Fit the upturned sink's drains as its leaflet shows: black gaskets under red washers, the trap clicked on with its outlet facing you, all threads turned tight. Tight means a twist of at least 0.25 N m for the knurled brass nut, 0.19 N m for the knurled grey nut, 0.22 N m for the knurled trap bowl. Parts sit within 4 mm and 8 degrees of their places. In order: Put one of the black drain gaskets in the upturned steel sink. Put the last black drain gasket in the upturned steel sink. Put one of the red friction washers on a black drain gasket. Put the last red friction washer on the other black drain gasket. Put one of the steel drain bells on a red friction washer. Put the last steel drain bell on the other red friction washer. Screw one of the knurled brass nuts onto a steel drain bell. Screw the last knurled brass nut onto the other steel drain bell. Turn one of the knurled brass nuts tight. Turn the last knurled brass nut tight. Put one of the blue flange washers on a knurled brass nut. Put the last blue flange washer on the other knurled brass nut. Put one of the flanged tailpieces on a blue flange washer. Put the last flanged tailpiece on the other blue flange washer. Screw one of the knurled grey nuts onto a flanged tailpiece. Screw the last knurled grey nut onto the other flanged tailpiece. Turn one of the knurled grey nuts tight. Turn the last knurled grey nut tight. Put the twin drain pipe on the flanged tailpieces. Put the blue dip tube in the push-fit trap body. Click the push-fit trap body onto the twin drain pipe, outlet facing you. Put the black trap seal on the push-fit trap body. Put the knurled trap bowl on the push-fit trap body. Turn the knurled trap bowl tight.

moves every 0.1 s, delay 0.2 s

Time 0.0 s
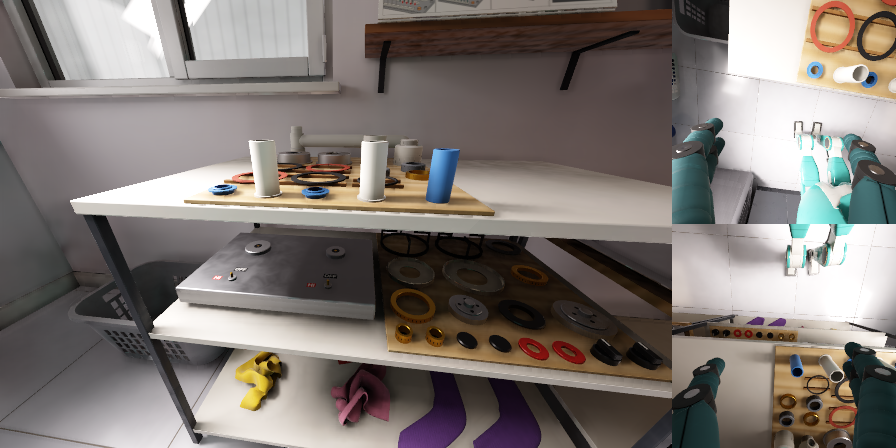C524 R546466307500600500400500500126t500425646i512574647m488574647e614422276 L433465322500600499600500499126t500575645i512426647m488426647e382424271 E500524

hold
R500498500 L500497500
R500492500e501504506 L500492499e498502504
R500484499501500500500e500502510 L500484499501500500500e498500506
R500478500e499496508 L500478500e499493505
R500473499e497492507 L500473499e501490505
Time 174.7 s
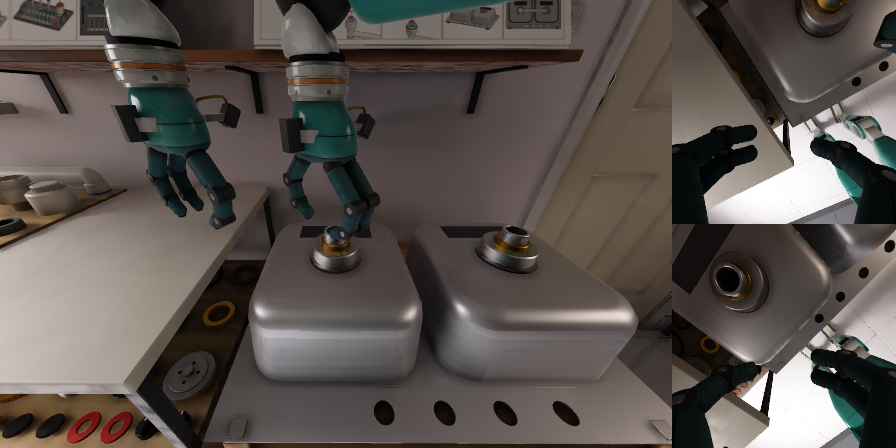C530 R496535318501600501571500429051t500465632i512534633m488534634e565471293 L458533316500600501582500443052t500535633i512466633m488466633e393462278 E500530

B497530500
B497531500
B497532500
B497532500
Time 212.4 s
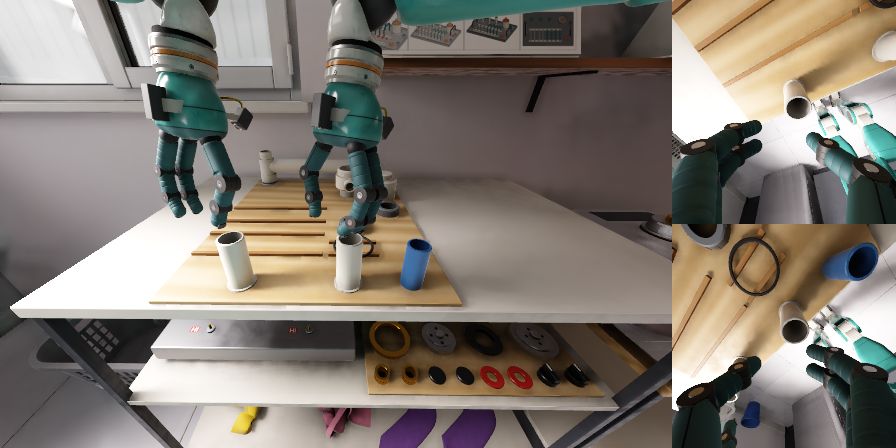C530 R499531318485598485571500429048t500466645i512532646m488532646e574473292 L458530317490598483587500450047t500533645i512468646m488468646e404463284 E500530

hold
hold
R507503501 L507506502
R514506502 L513511503
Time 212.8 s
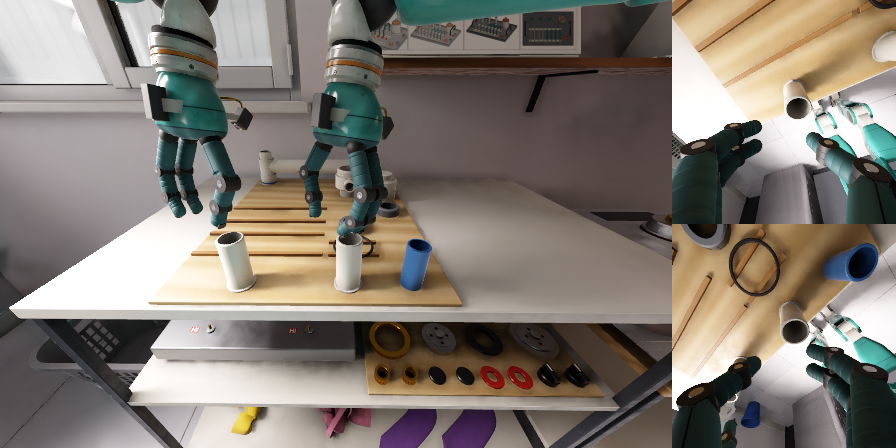C530 R499531318485598485571500429048t500466645i512532646m488532646e574473292 L458530317490598482587500450047t500533645i512468646m488468646e404463284 E500530

R516507502 L515512503
R512505502 L512509503
R507503501 L506506501
hold
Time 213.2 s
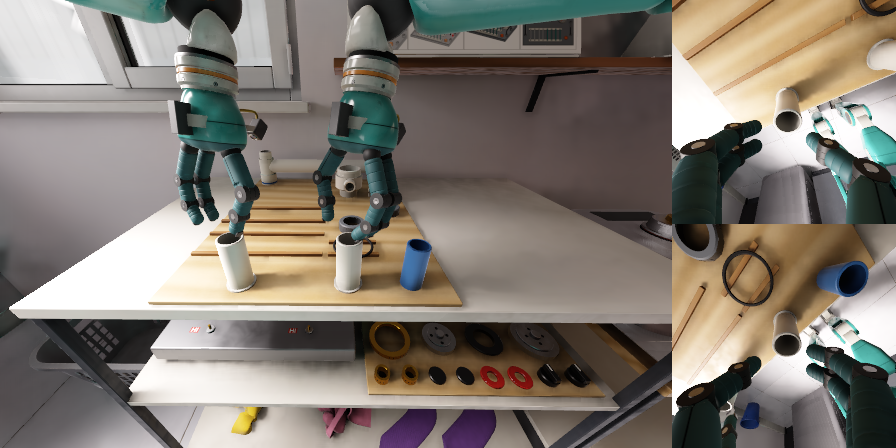C530 R504534319485598485571500429048t500466645i512532646m488532646e579474291 L463535318490598482587500450047t500533645i512468646m488468646e408466286 E500530

hold
L500500500
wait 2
R499506500 L500507500499500500500
R499513500501501499500 L499514499
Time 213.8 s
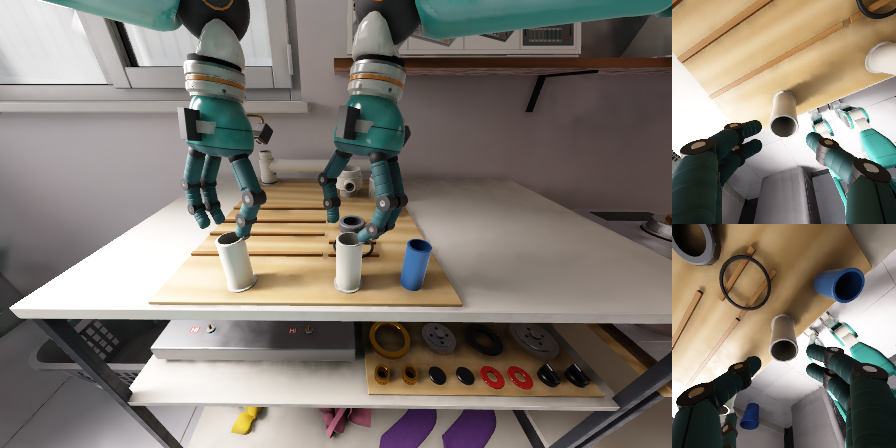C530 R505534319485598485571500429048t500466645i512532646m488532646e579474291 L464535318490598482587500450047t500533645i512468646m488468646e409466287 E500530

R500517500 L499517499
R500516500 L500515500500501500500
R501515500 L500514500
R501513500 L500513500
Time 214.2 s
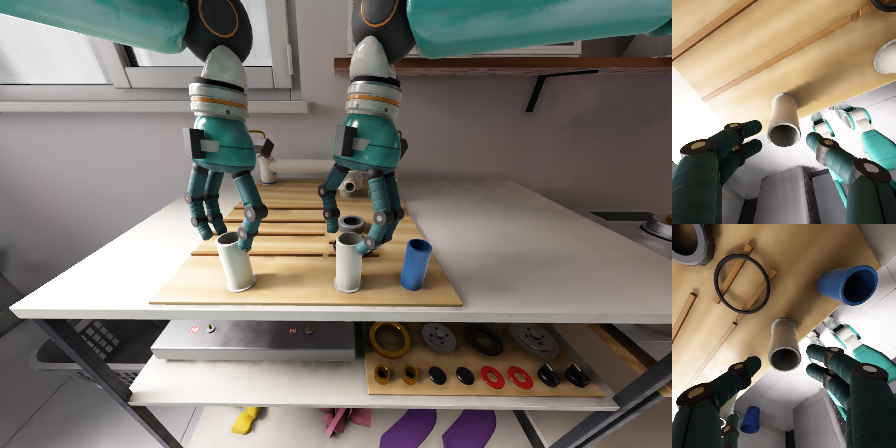C530 R505539319486598486570500429048t500466645i512532646m488532646e579476291 L464541318490598482587500450047t500533645i512468646m488468646e409469287 E500530

R500508500 L500508500
hold
hold
hold
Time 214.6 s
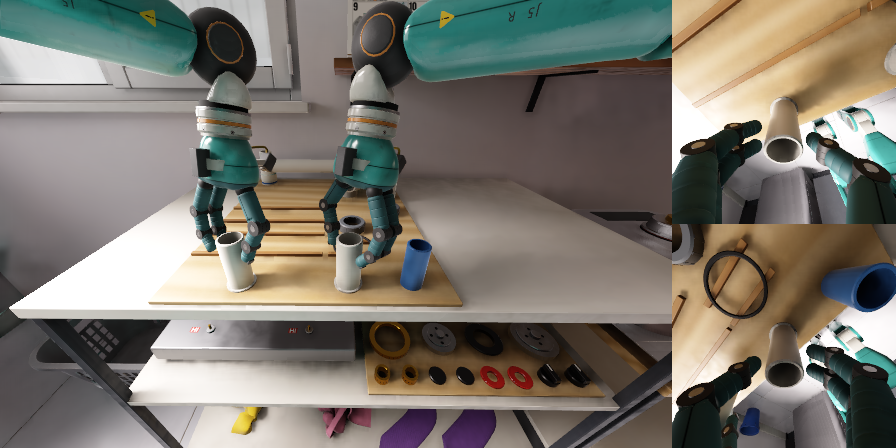C530 R505544319486598486570500429048t500466645i512532646m488532646e578479290 L464545318490598481586499449047t500533645i512468646m488468646e410471287 E500530

Rt500505500i500495500m500495500 Lt500495500i500505500m500504500
hold
Rt500505500 Li500505500m500504500
Rt500505500i500495500m500496500 Lt500495500i500505500m500504500
Rt500505500i500495500m500496500 Li500505500m500504500
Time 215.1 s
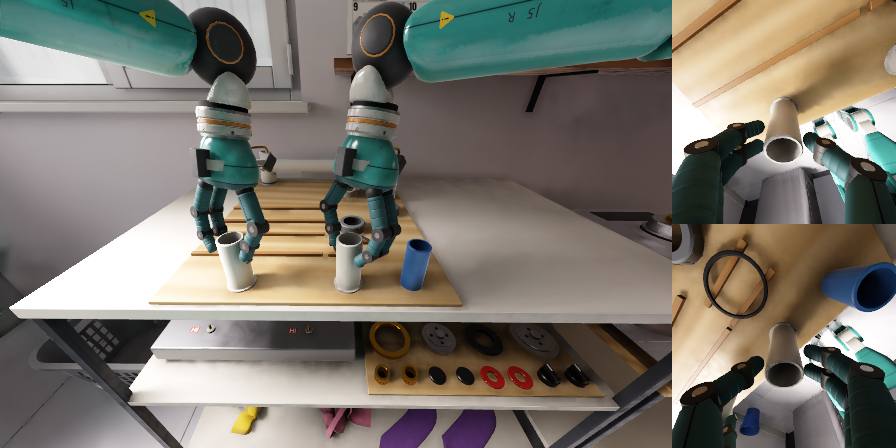C530 R505544319486598486570500429040t500471645i512528646m488528646e578479290 L464545318490598481586499449039t500528645i512472646m488472646e410471287 E500530

Rt500505500m500496500 Lt500496500i500505500m500504500
Rt500505500i500496500m500496500 Lt500501500i500500501m500504500
Rt500499500i500501500m500496500 Lt500501500i500499500m500504500
Rt500503499i500498500m500498500 Lm500504500
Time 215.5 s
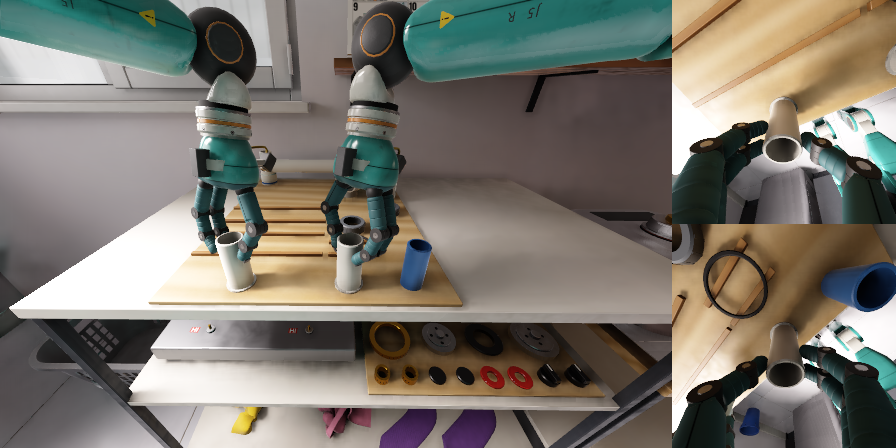C530 R505544319486598486570500429032t500475646i512524647m488524646e578479290 L464545318490598482586500449033t500526646i512475647m488476646e410471287 E500530

Rt500510497i500493498m500494498 Lt500496499i500504499m500501500
Rt500516495i500489497m500491497 Lt500491498i500507498m500503499
Rt500512497i500492498m500492498
Ri500491498m500491498 Lt500492498i500507499m500505499
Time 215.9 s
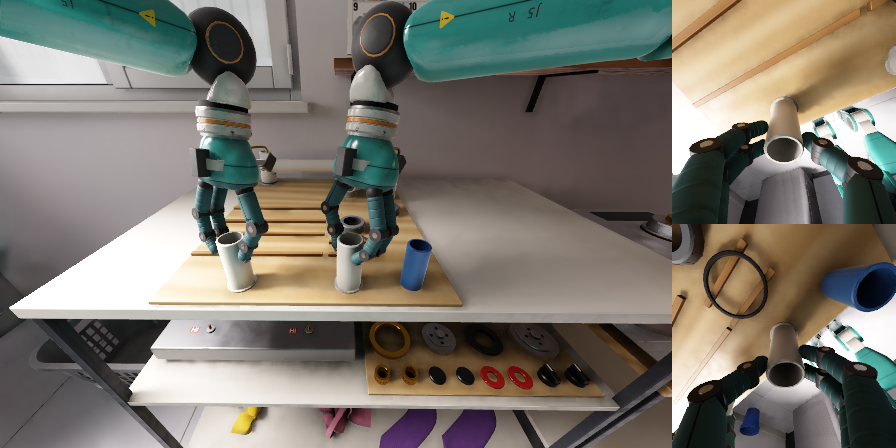C530 R505544319486598486570500429029t500477645i512523646m488523646e578479290 L464545318490598481586500449032t500526645i512476647m488477647e410471287 E500530

Rt500511496i500490497 Lt500491497i500508498m500506498
Rt500512496m500490497 Lt500489497i500509498m500508498
Lm500507498
Li500510497m500508498
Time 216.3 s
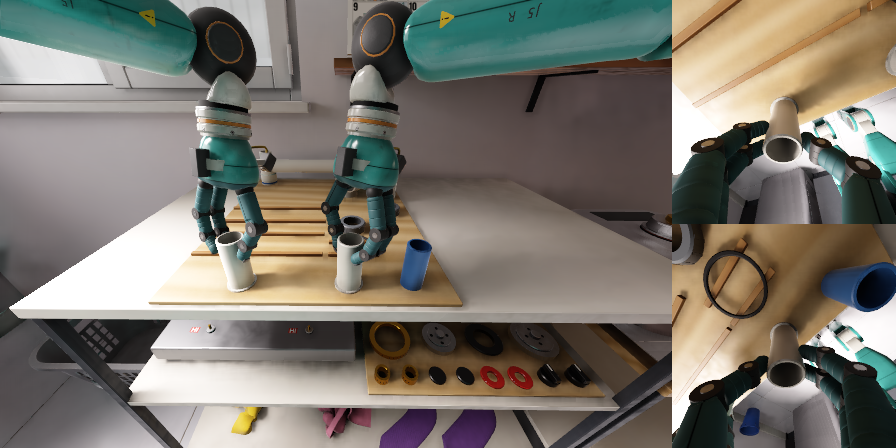C530 R505544319486598486570500429029t500477645i512523646m488523647e578479290 L464545318490598482586500449030t500524645i512476647m488478646e410471287 E500530

R500494500t500513496i500489497m500490497 L500495501
R500484501t500513495 L501485502
R503472502t500514495m500489497 L503478511
R508463504 L507479524
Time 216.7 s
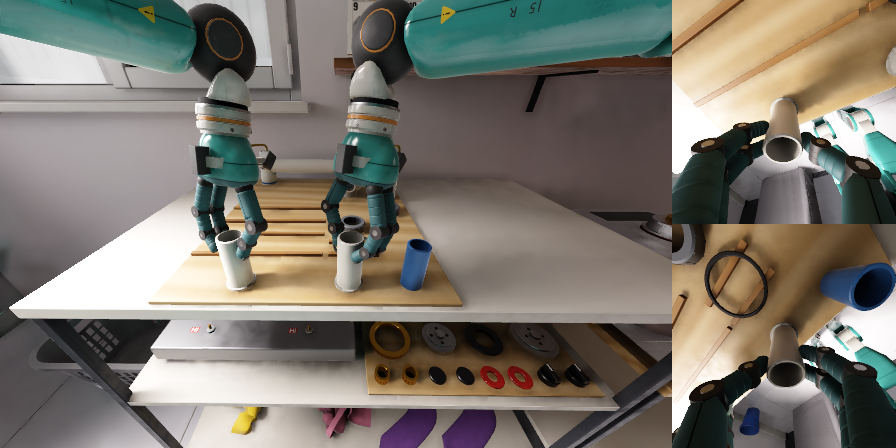C530 R505541319486598486570500429029t500477645i512523646m488523646e579478290 L464542318490598482586500449030t500524645i512477647m488478646e410470287 E500530

R515460506i500488497 L511482534
R521459509 L512483538
R529467512t500515495m500488497 L510485534t500488496i500511497
R538480516m500488496 L507489525t500487496m500509497
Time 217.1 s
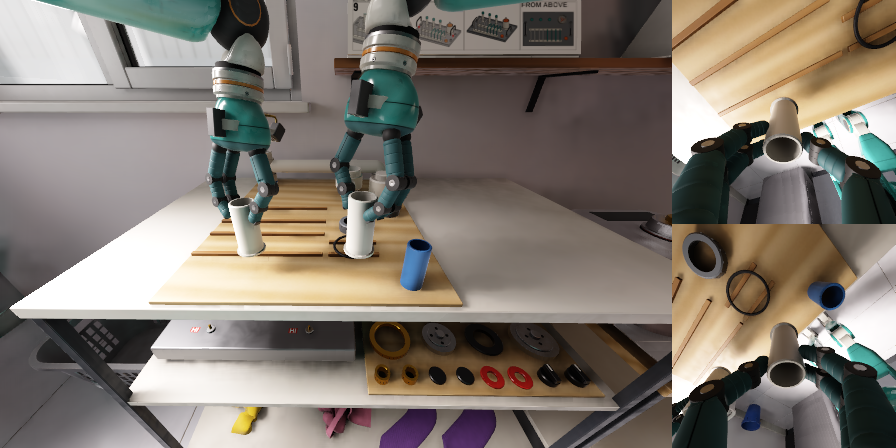C530 R510526321486598486570500429029t500477645i512523646m488523646e582471291 L467535330490598481586499449030t500524645i512477647m488478646e417467290 E500530

R544492518i500487496 L505493515i500512497
R546498519m500487496
R546500519
R545501518
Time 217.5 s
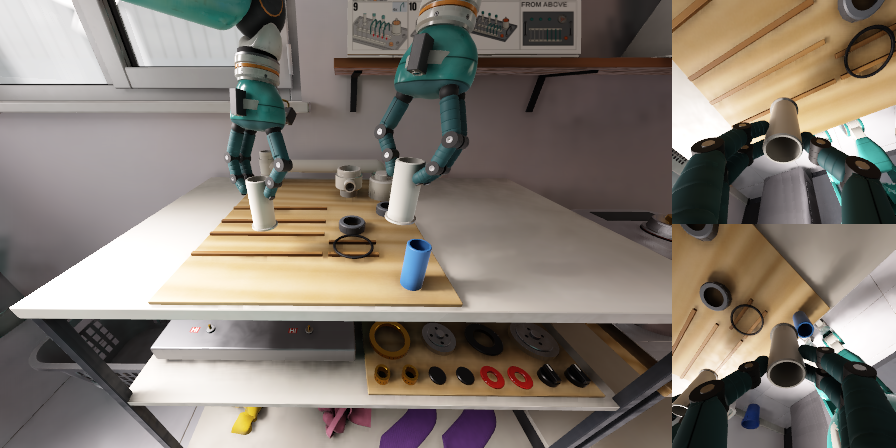C530 R527519328486598486570500429028t500477645i512523647m488523646e591466288 L470531339490598481586499449029t500524645i512477647m488478646e428466293 E500530

R545501519500500500500
R546503519
R541511517
R532524513
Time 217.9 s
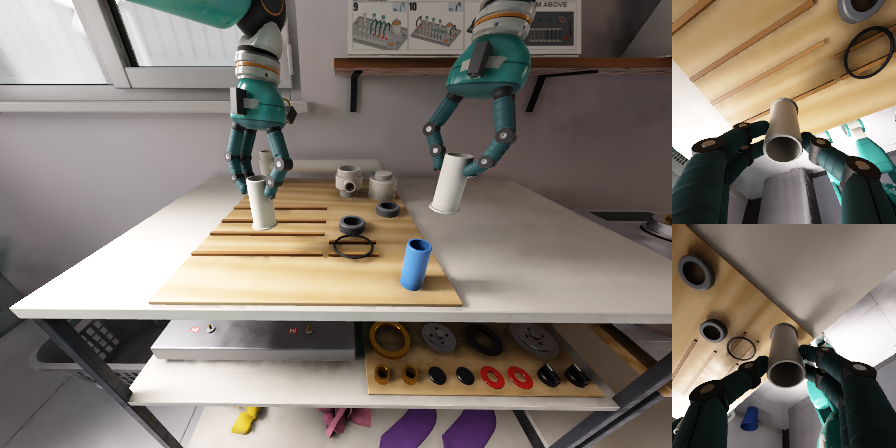C530 R549519338485598486570500429028t500477645i512523646m488523646e599465283 L470531339490598482586500449029t500524645i512477647m488478646e429466293 E500530

R521530508
R509527503
R501517501
R499508500
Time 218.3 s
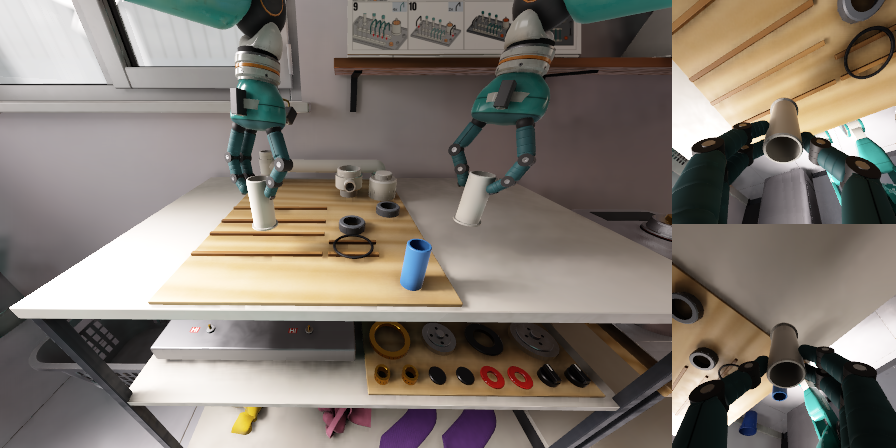C530 R559530342485598486570500429028t500477645i512523646m488523646e601470283 L470531339490598482586500449029t500524645i512477647m488478646e428466292 E500530

hold
hold
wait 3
B500499500
B500497500
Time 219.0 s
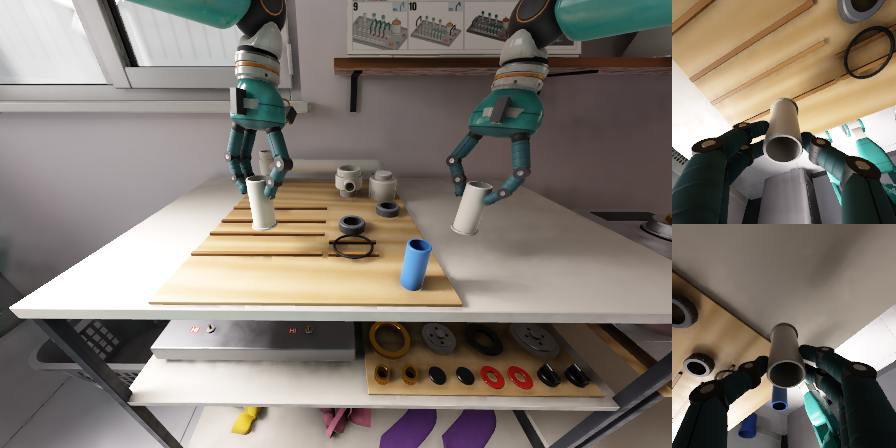C530 R559532342485598486570500429028t500477645i512523646m488523646e600471283 L470531339490598482586500449029t500524645i512477647m488478646e429466293 E500530

B501495500
B501494500
B501493500
B501491500
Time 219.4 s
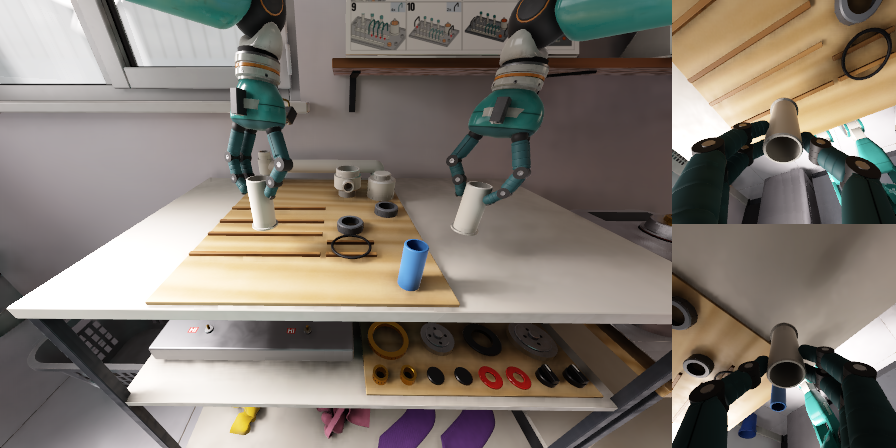C530 R559532342486598486570500429028t500477645i512523646m488523646e600471283 L470531339490598482586500449029t500524645i512477647m488478646e428466293 E500530

B501489500
B501488500
B501487500
B501486500
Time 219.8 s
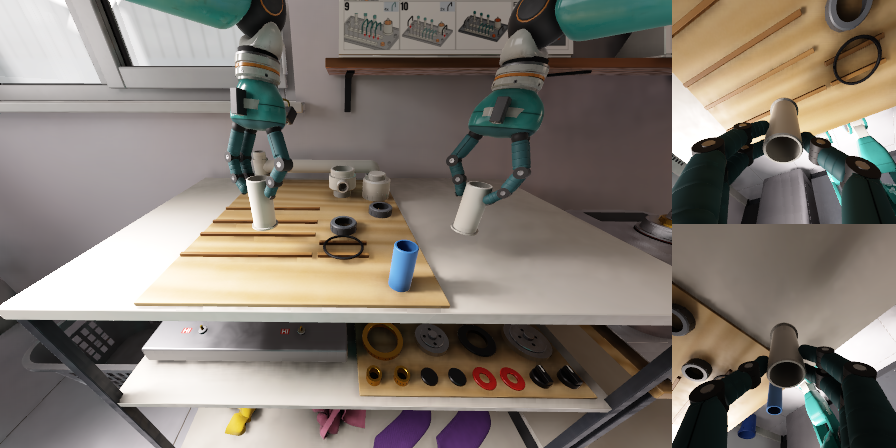C530 R559532342486598486570500429028t500477645i512523646m488523646e600471283 L470531339490598482586500449029t500524645i512477647m488478646e428466292 E500530

B502484500
B502483500
B502481500
B502480500
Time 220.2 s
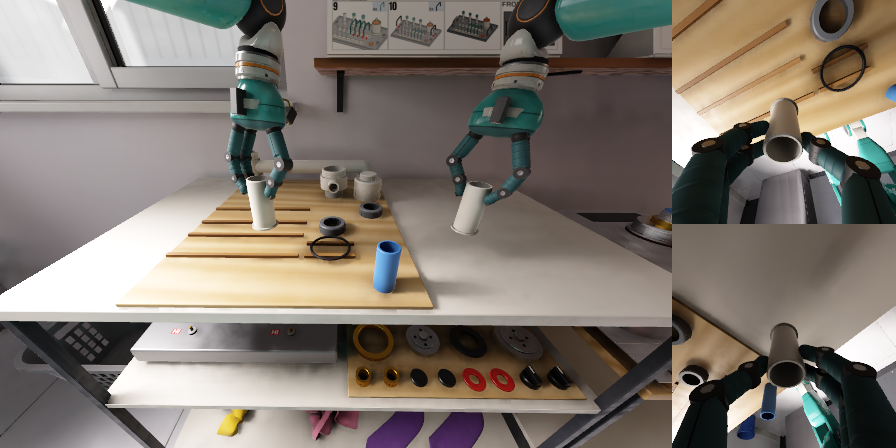C530 R559532342486598486570500429028t500477645i512523646m488523646e600471283 L470531339490598482586500449029t500524645i512477647m488478646e428466292 E500530

B502479500
B502478500
B502476500
B503475500
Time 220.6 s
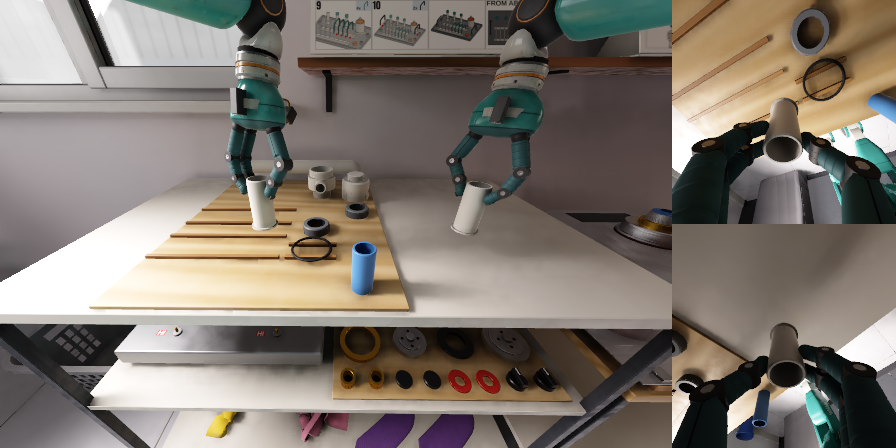C530 R559532342486598486570500429028t500477645i512523646m488523646e599471283 L470531339490598482586500449029t500524645i512477647m488478646e427466292 E500530

B503474500
B503473500
B503472500
B503470500
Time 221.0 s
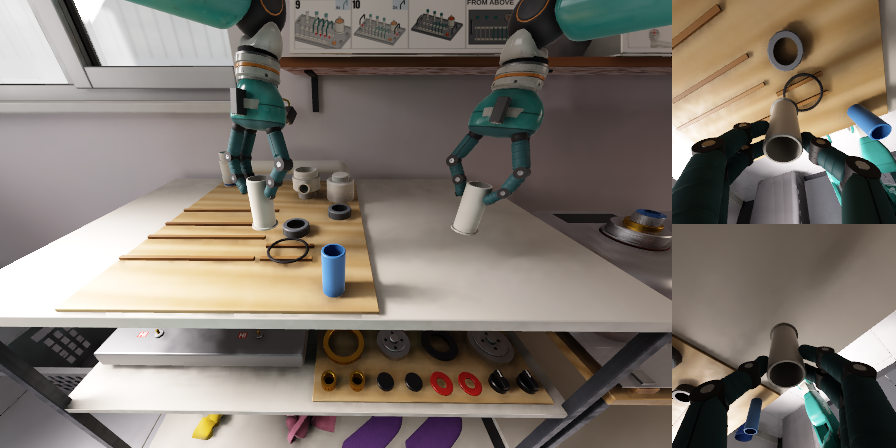C530 R559532342485598486570500429028t500477645i512523646m488523646e599471282 L470531339490598482586500449029t500524645i512477647m488478646e427466292 E500530

B503469500
B503469500
B503468500
B503467500
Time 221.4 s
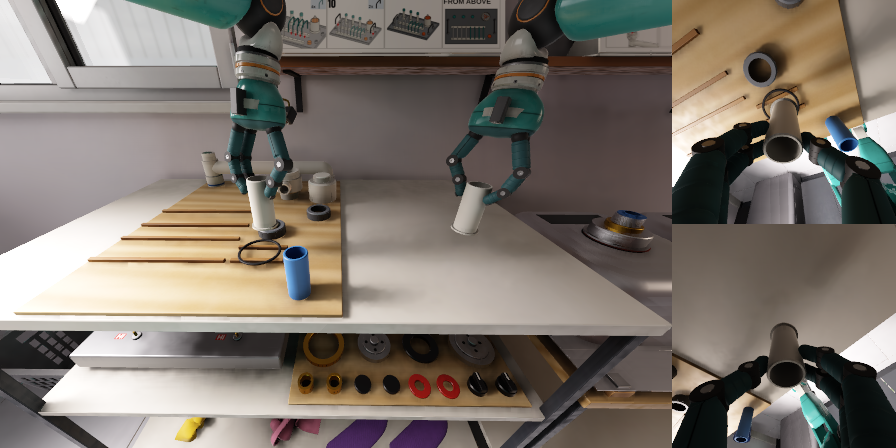C530 R559532342485598486570500429028t500477645i512523646m488523646e599471282 L470531339490598482586500449029t500524645i512477647m488478646e427466292 E500530

B503466500
B504465500
B504464500
B504463500
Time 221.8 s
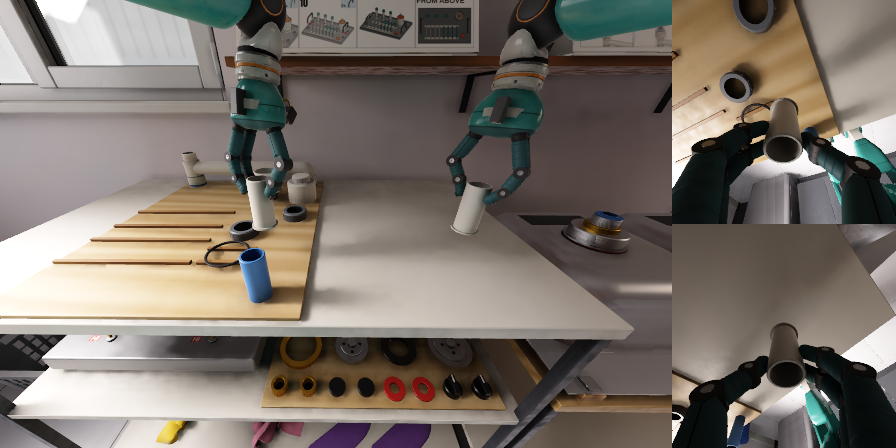C530 R559532342485598486570500429028t500477645i512523646m488523646e599471282 L470531339490598482586500449029t500524645i512477647m488478646e427466292 E500530

B504463500
B504463501
B503462501
B503461500
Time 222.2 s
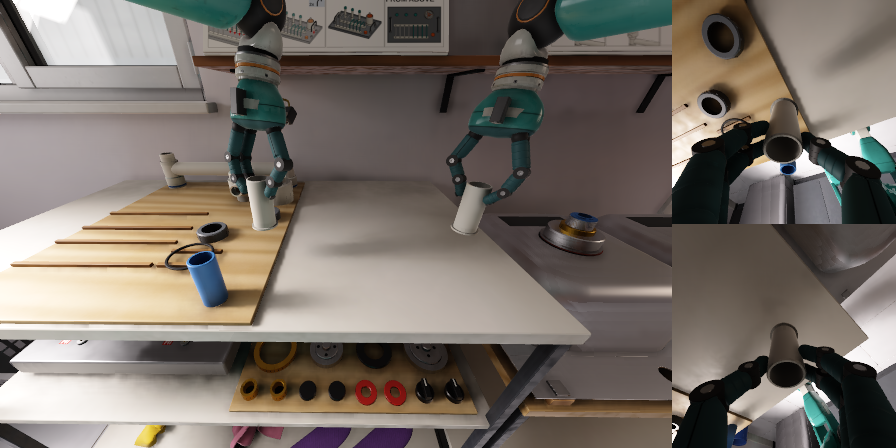C530 R559532342485598486570500429028t500477645i512523646m488523646e600471283 L470531339490598482586500449029t500524645i512477647m488478646e428466293 E500530

B504461499
B504460500
B504460500
B504460500
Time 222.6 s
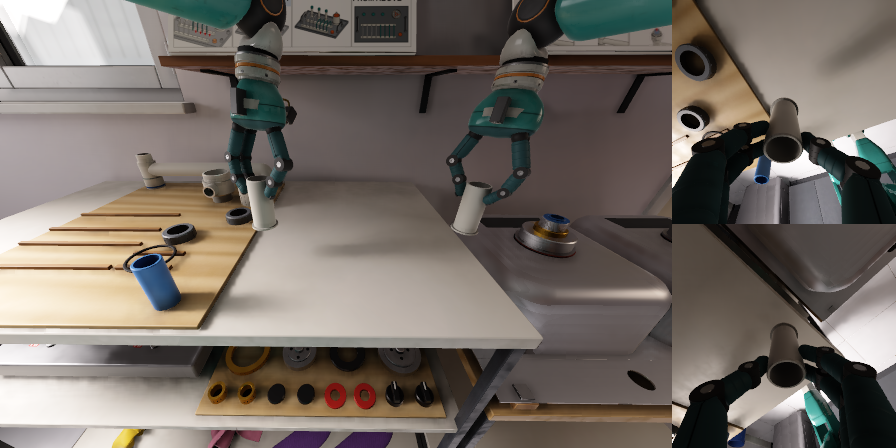C530 R559532342485598486570500429028t500477645i512523646m488523646e601471283 L470531339490598482586500449029t500524645i512477647m488478646e429466293 E500530

B504460500
B504459500
B505459500
B505459500
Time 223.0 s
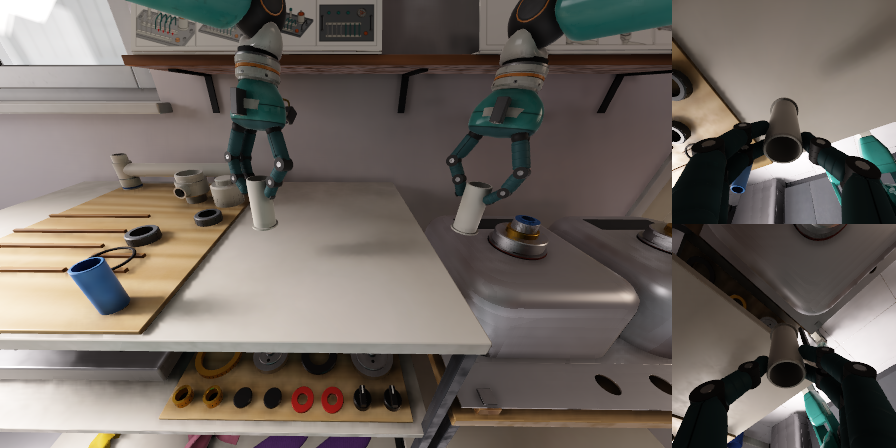C530 R559532342486598486570500429028t500477645i512523646m488523646e598471282 L470531339490598482586500449029t500524645i512477647m488478646e426466292 E500530

B504459500
B504459500
B504459500
B504459500
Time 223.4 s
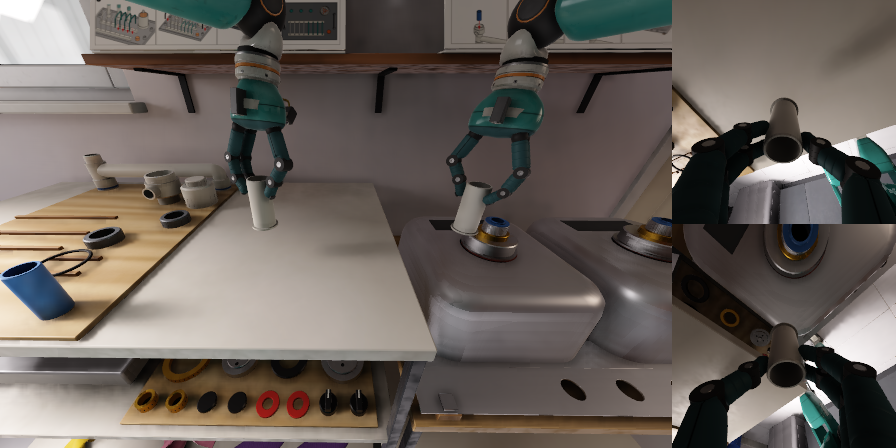C530 R559532342485598486570500429028t500477645i512523646m488523646e601471283 L470531339490598482586500449029t500524645i512477647m488478646e429466293 E500530

B504459500
B504460501
B504460501
B504460500
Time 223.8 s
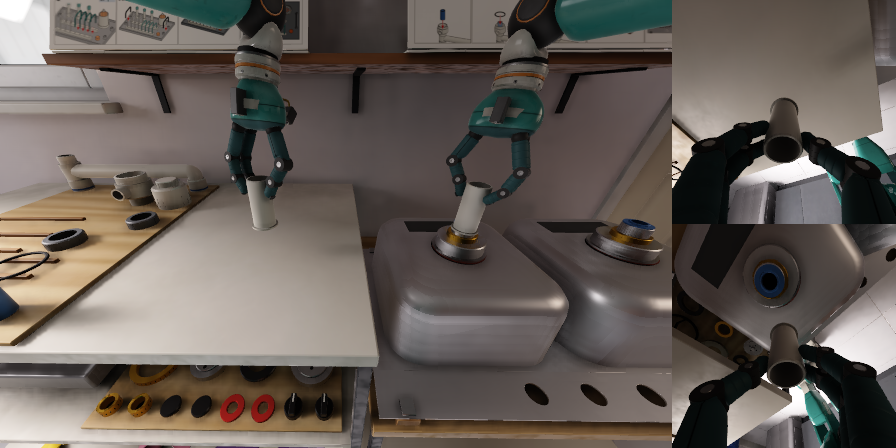C530 R559532342485598486570500429028t500477645i512523646m488523646e600471283 L470531339490598482586500449029t500524645i512477647m488478646e428466292 E500530

B504461500
B504461500
B504462500
B504462500
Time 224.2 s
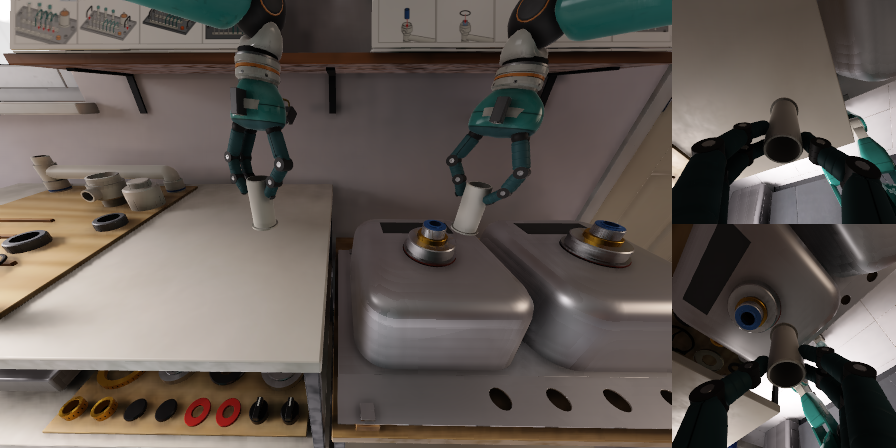C530 R559532342485598486570500429028t500477645i512523646m488523646e598471282 L470531339490598482586500449029t500524645i512477647m488478646e426466292 E500530

B504463500
B503464500
B503464500
Li500513496m500508498 B504465500
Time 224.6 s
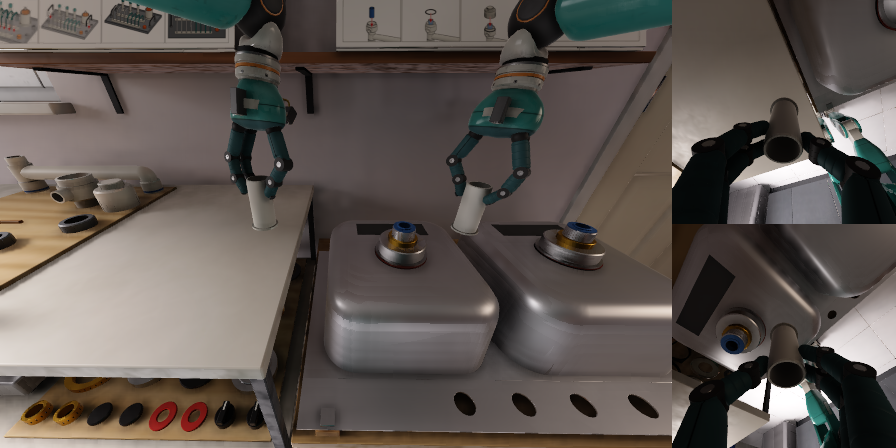C530 R559532342485598486570500429028t500477645i512523646m488523646e598471282 L470531339490598482586500449029t500524645i512477647m488478646e426466292 E500530

B504466500
B503467500
B503467500
Lt500490497i500511496m500507498 B503468500
